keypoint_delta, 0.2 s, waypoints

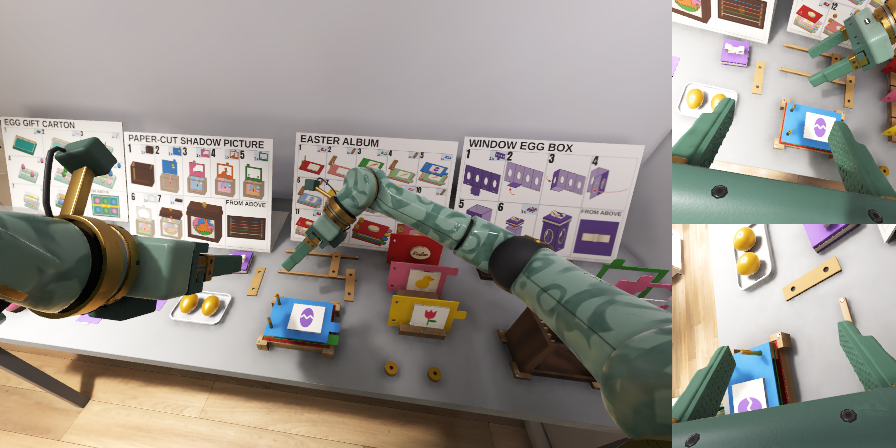R -87 402 388, -70 68 -23, 12 42 90, 88. L -171 237 220, 9 71 70, 99 0 -13, 80. Base. Head -22 39. Camera 507, 0 63 78, 100 0 0

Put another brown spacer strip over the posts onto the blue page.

R455510494510529508508499538 L500499501500501499500501499 B500500500 E500500
